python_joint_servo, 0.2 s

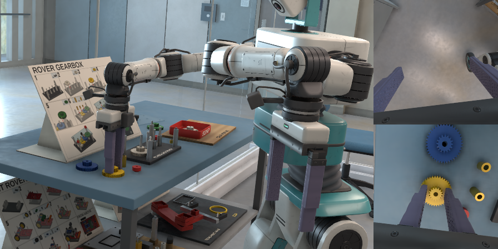R joints 78 18 -81 73 -103 91 -88, 540 -88 873, 0 0 -100, -62 -78 0, 34. L joints 94 -7 82 109 83 96 77, 314 517 994, 0 0 -100, 0 -100 0, 128. Torso joints 366. Base. Camera 756 1340 1351, -27 -93 -23, -96 26 8
right.servo_j([1.358, 0.315, -1.417, 1.267, -1.792, 1.589, -1.534])
right.gripper.move(0.034)
left.servo_j([1.648, -0.127, 1.435, 1.904, 1.450, 1.683, 1.352])
left.gripper.move(0.128)
torso.move(0.366)
base.move(0.000, 0.000, 0.000)

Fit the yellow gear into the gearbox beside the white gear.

right.gripper.move(0.000)
